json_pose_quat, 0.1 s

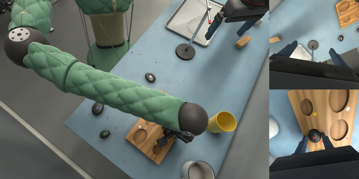R 901 181 30, 0 0 -100, -75 -66 0, 48. L 640 388 249, 0 0 -100, 0 -100 0, 110. Camera 958 0 637, -38 11 -92, 18 98 5
{"right": {"position": [0.901, 0.181, 0.030], "rotation": [0.001, -0.912, 0.411, -0.002], "gripper": 0.048}, "left": {"position": [0.640, 0.388, 0.249], "rotation": [0.001, 1.000, 0.000, -0.001], "gripper": 0.110}}

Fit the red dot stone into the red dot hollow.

{"right": {"position": [0.901, 0.181, 0.029], "rotation": [0.002, -0.912, 0.411, -0.002], "gripper": 0.059}, "left": {"rotation": [0.000, 1.000, 0.000, -0.001]}}
